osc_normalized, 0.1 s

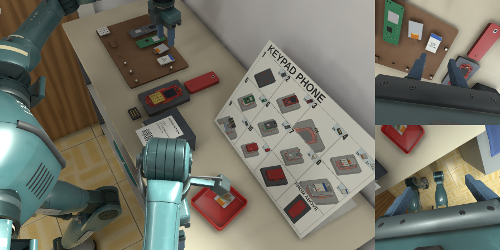R 374 -182 219, 0 0 -100, 0 -100 0, 110. L 471 457 124, 0 0 -100, 46 -89 0, 46. Base. Camera 348 -430 841, 13 58 -80, 98 -21 0

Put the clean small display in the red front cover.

[0.000, 0.000, 0.000, 0.000, 0.000, 0.000, -1.00, -0.011, 0.099, -0.045, 0.000, 0.000, 0.000, 0.17, 0.000, 0.000, 0.000]
